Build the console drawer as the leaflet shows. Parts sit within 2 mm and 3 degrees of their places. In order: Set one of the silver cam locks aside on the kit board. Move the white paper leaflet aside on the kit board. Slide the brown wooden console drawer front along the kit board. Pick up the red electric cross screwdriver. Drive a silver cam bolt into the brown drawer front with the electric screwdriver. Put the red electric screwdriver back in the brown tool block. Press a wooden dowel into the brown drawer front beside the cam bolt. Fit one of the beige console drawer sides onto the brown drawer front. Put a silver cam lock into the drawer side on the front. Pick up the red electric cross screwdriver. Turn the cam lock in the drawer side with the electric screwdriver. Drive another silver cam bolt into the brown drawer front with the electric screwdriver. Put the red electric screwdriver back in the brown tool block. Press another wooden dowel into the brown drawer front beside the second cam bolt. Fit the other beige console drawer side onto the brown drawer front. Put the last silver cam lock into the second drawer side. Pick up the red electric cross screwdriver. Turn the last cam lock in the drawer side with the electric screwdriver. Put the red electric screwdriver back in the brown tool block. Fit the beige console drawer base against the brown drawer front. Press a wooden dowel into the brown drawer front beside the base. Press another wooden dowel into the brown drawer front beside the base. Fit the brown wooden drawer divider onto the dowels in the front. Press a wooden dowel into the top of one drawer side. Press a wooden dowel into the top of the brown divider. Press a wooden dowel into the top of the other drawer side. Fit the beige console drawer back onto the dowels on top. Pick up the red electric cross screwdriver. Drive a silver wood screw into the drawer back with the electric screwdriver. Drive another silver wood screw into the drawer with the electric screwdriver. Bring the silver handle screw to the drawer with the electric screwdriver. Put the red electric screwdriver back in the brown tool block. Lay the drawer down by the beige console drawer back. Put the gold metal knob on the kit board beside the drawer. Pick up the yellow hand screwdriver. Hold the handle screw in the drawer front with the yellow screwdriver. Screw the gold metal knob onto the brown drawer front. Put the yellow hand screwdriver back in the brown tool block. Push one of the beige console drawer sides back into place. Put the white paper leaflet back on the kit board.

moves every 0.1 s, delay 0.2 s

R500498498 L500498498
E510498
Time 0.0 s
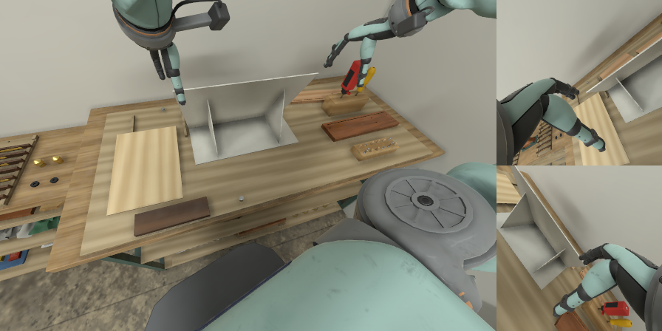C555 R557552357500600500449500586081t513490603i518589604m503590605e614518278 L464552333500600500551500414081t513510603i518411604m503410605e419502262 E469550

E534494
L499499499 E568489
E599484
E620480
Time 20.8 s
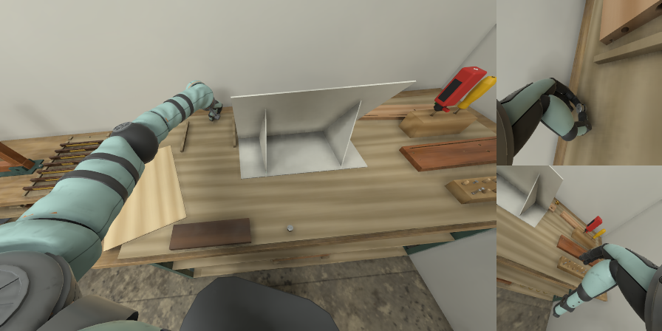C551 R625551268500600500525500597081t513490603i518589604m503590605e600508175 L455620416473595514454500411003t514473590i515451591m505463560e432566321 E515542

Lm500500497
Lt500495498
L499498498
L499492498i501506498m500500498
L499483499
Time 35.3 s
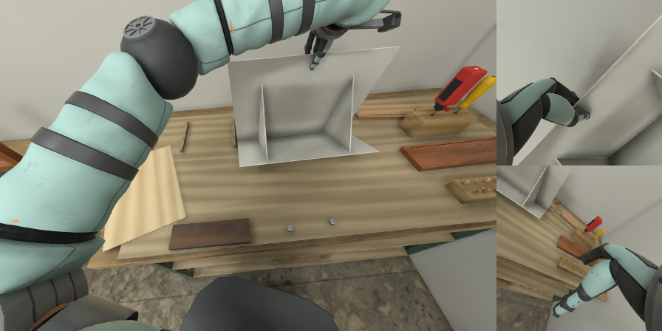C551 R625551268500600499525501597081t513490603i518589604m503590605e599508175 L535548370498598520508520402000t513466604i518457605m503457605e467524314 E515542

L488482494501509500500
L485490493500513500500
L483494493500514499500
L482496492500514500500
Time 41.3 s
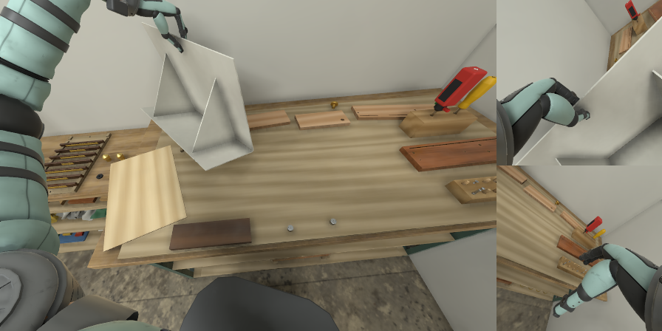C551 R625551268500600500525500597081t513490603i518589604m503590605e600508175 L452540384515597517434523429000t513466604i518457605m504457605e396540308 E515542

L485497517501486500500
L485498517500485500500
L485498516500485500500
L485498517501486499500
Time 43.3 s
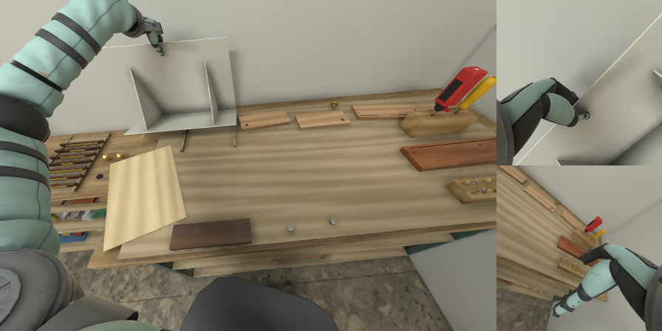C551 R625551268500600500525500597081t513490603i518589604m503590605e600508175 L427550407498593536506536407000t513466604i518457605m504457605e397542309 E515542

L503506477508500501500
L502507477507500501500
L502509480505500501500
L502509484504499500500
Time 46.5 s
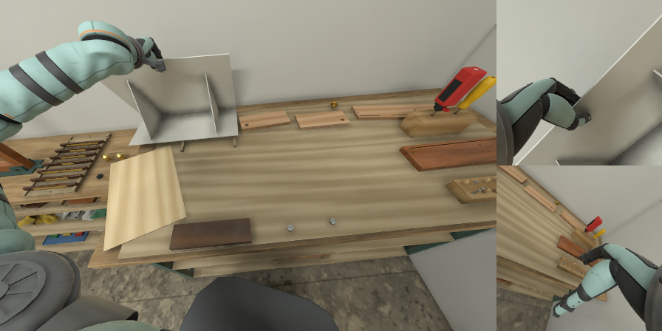C551 R626551268500600500525500597081t513490603i518589604m503590605e600508175 L429554392496584554506554416009t513472604i518451605m504451605e382542294 E515542

Lt500506500
Lt500503500
Lt500500501m500499500
hold
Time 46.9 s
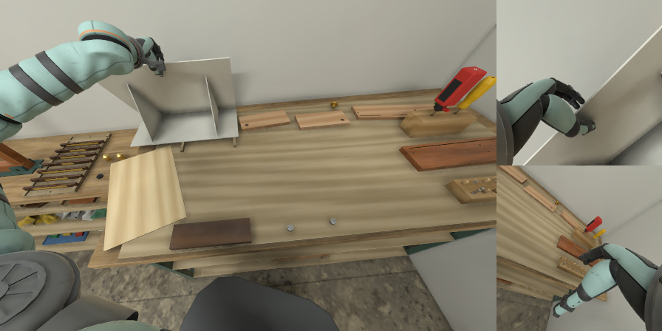C551 R626551268500600500525500597081t513490603i518589604m503590605e600508175 L429554392496584554506554416035t513485604i518438605m504438605e382542294 E515542

hold
Lt500499500
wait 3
E488500
E466500
E445500
E441500
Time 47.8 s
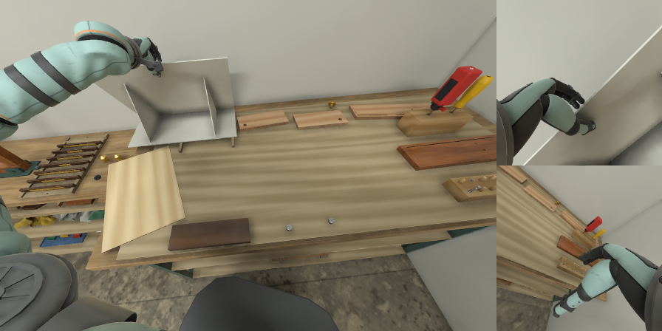C551 R625551271500600500523500597081t513490603i518589604m503590605e602508178 L425554390495584553508554416034t513484605i518438605m504437605e380542291 E514542

E457500
hold
hold
hold
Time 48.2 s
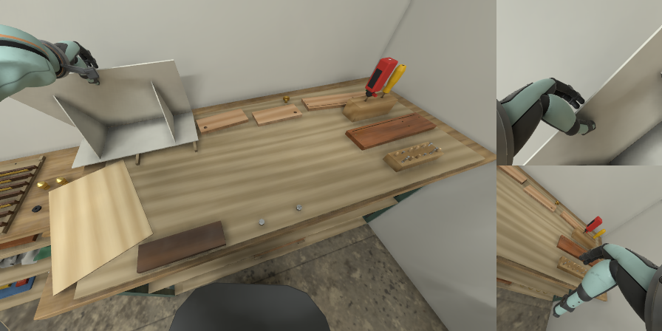C552 R613551299500600500501500600081t513490603i518589604m503590605e611508202 L392554370483584551526554420034t513484605i518438605m504437605e370542264 E500542

hold
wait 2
L501492495499500499500
L502485489498500499500
L503478480
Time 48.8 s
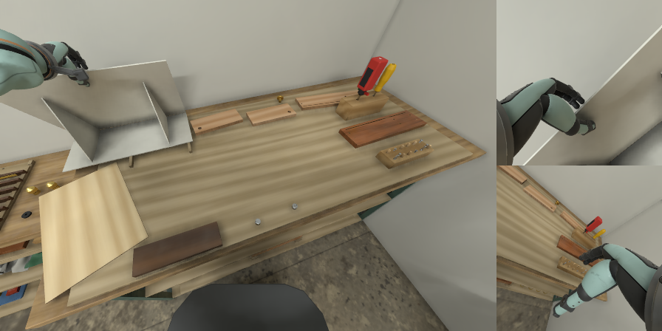C552 R612551300500600500500500600081t513490603i518589604m503590605e612508203 L390554369483584551527554420034t513484605i518438605m504437605e370542262 E500542

L503474473
L500480468
L497489467
L496495474
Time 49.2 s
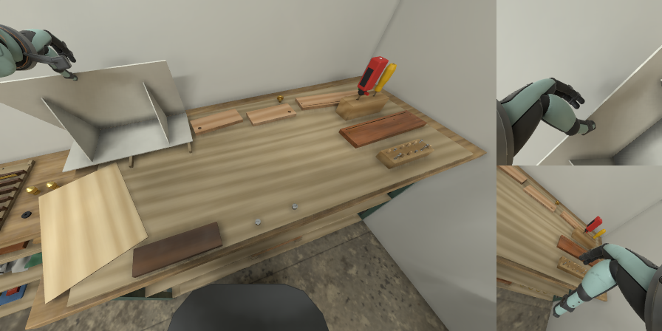C552 R612551300500600500500500600081t513490603i518589604m503590605e612508203 L392546361483585549527552419034t513484605i518438605m504437605e369537257 E500542

L496497482500500500500
L498498491
hold
L500499499
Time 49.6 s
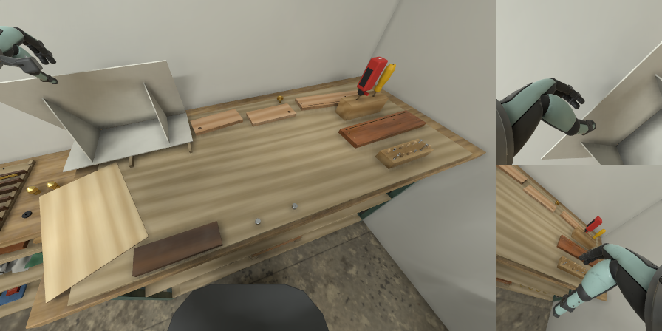C552 R612551300500600500500500600081t513490603i518589604m503590605e612508204 L390543350483585550527553420034t513484605i518438605m504437605e367529245 E500542

hold
hold
B500493506
B500481516
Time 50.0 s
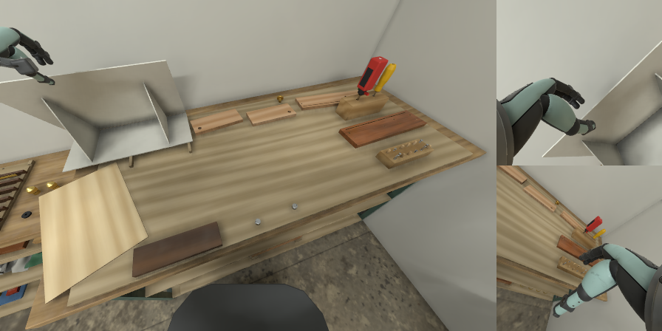C552 R612551300500600500500500600081t513490603i518589604m503590605e612508203 L390543350483585550527552419034t513484605i518438605m504437605e367529244 E500542

B500468526
B500457535
B500448543
B501441548
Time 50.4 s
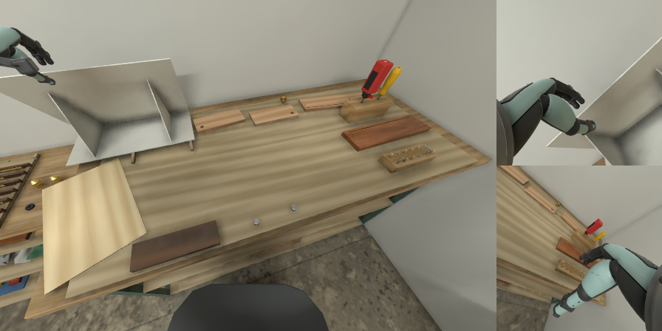C552 R613550300501600500500500600081t513490603i518589604m503590605e614508204 L391544350484585550528552419034t513484605i518438605m504437605e370529245 E500542

B501438550
B501439550
B501443548
B501449543
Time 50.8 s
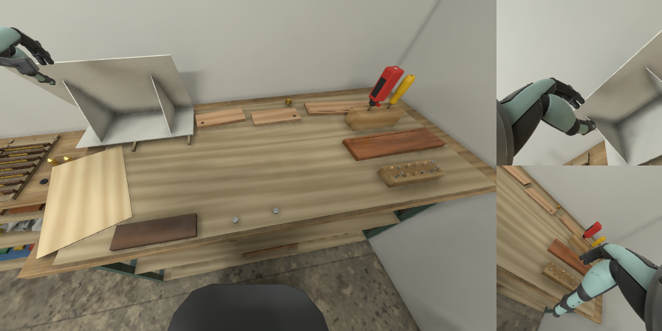C552 R612551300500600500500500600081t513490603i518589604m503590605e615508207 L390543350483585550527552419034t513484605i518438605m504437605e370529242 E500542

B501457535
B500468526
B500480516
hold
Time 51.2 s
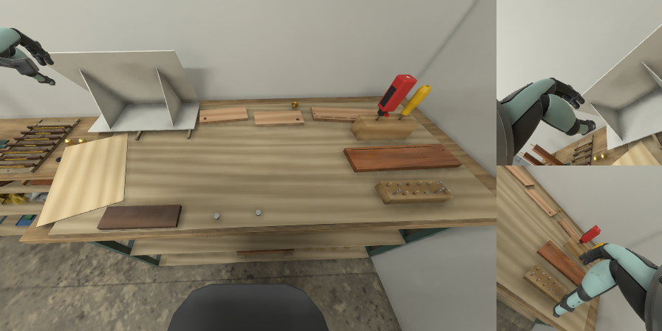C552 R612551300500600499500501600081t513490603i518589604m503590605e612508205 L390543350483585550527552419034t513484605i518438605m504437605e367529243 E500542

hold
hold
hold
hold
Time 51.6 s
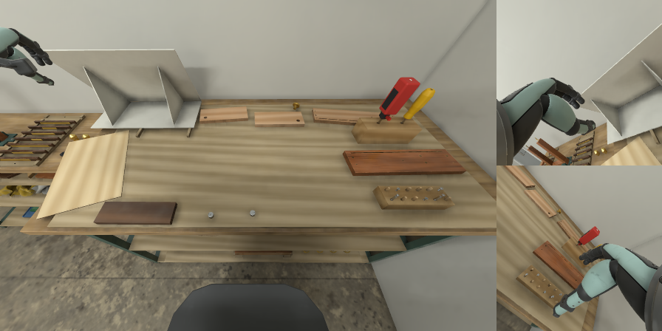C552 R611551300500600500500500600081t513490603i518589604m503590605e611508204 L389543350483585550528552419034t513484605i518438605m504437605e367529244 E500542

hold
hold
hold
hold
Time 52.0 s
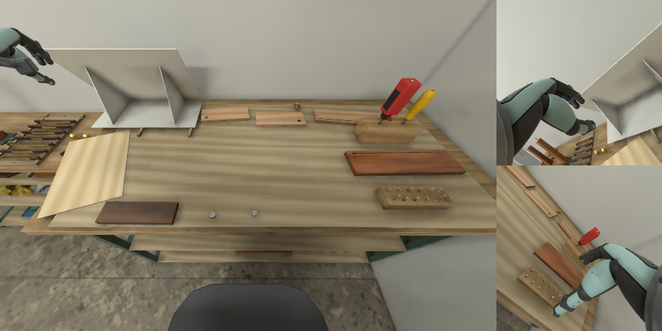C552 R612551300500600500500500600081t513490603i518589604m503590605e611508204 L390543350483585550527552419034t513484605i518438605m504437605e367529244 E500542

Ri500501500
Rt500496499i500505498m500502499
Rt500489494i500512493m500509495
Rt498484490i500518488m500516490
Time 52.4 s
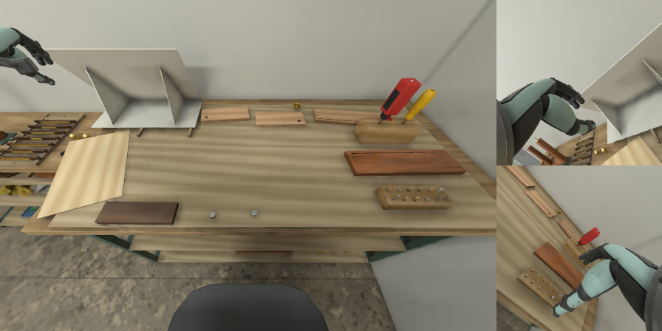C552 R612551300500600500500500600081t513490603i518589604m503590605e612508204 L390543350483585550528552419034t513484605i518438605m504437605e368529244 E500542

Rt498484488i500517487m500515490
Rt498489491m500513490
hold
Rt502497497
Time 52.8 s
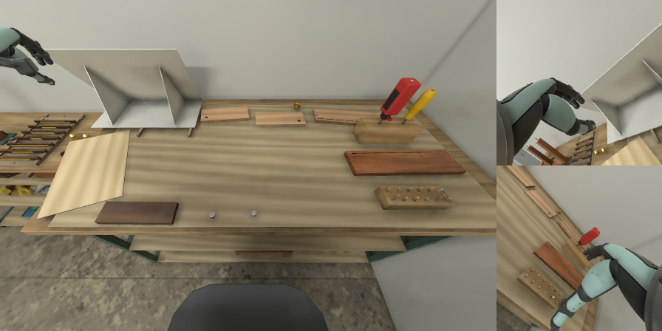C552 R612551300500600500500500600081t511473593i518607593m503605596e612508204 L390543350483585550527552419034t513484605i518438605m504437605e367529244 E500542

hold
R502499503t502503503i500496504m500496504
R506499515t501504504i500495504m500495504e512506517
R510501528i500494504m500495504
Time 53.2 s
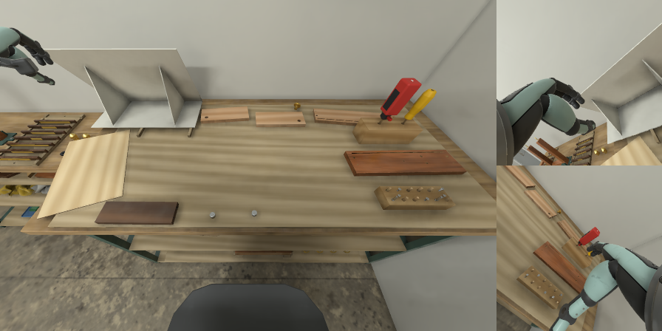C552 R612551300500600500500500600081t512469589i518610590m503610591e612508204 L390543350483585550527552419034t513484605i518438605m504437605e367529244 E500542

R514507539t500503503i500496503m500496503
R517514544501499500500
R516522542t500502501
R514530537t500503501i500496502m500497501
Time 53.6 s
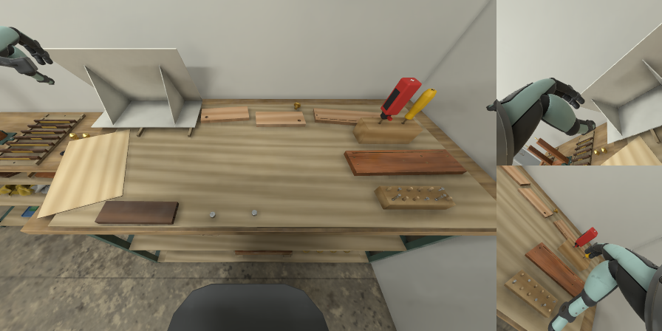C552 R616552311500600499500501600081t513473593i518604594m503605596e618511215 L390543350483585550527552419034t513484605i518438605m504437605e368529244 E500542

R512538532501500499500t500499498i500499500m500500499
R510543527t500502501i500497501m500499500
R509546523t500510505i500493503m500496501
R508547520t500520510i499486506m500492503
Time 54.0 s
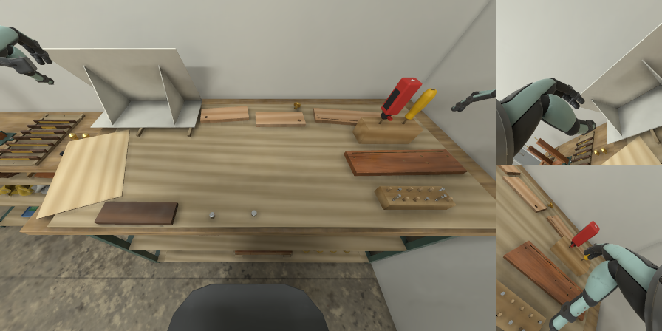C552 R622566328499600499498501600081t513475594i518601596m503602597e626520232 L390543349483585550527552419034t513484605i518438605m504437605e367528244 E500542

R507548519t501527510i499482506m500490503
R507548519t500491495i500508497m500505499
R507546519t500484492i501514494
R507541517
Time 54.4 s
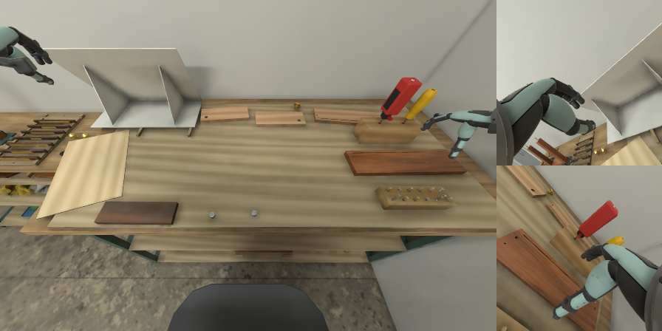C552 R626587338500600499499501600081t513492603i517589601m503596599e629532243 L390543349483585550527552419034t513484605i518438605m504437605e367528244 E500542

R505530512
R503519507
R501508502
Rt500499500
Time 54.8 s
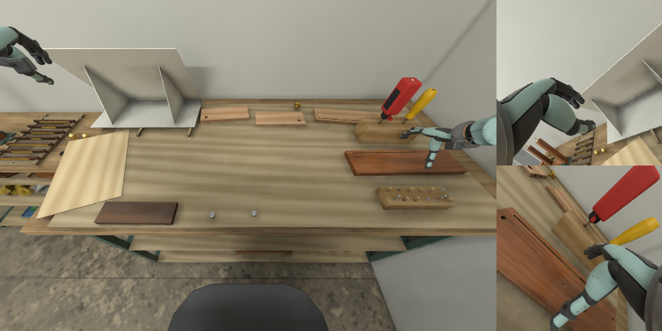C552 R629605346500600499498501600081t513476595i518603595m503604597e629545252 L390543349483585550527552419034t513484605i518438605m504437605e367528243 E500542

hold
R500498499500499500500
hold
hold
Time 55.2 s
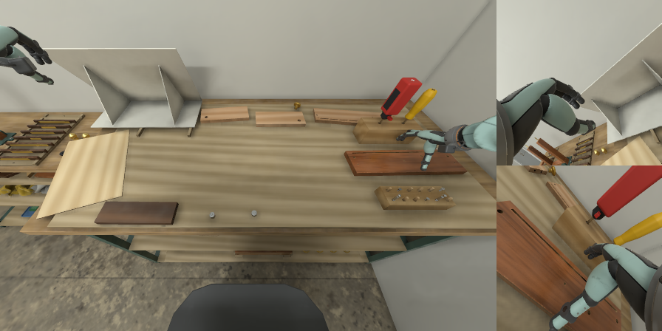C552 R629607347500600500499500600081t513476595i518603595m503604597e630545252 L390543349483585550527552419034t513484605i518438605m504437605e367528244 E500542

R502510499
R504521498
R502523498e499510505
R501519498e499508504
